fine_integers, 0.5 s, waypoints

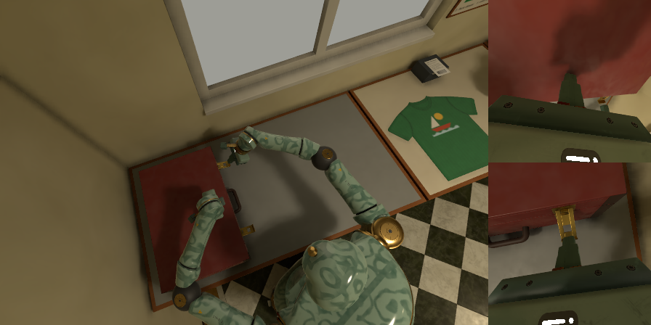R 748 -64 126, 28 40 -87, 93 -34 14, 0. L 635 113 147, 33 -12 -94, 87 -34 35, 0. Base. Camera 318 132 1110, 35 -22 -91, -66 -75 -7
74849,-6410,12578,-23365,-16921,-7105,0,63501,11324,14724,23391,16019,2931,0,0,0,0

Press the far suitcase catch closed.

75164,-6008,11576,-23379,-16921,-7161,0,63477,11298,13816,23377,16026,2876,47,11,0,2
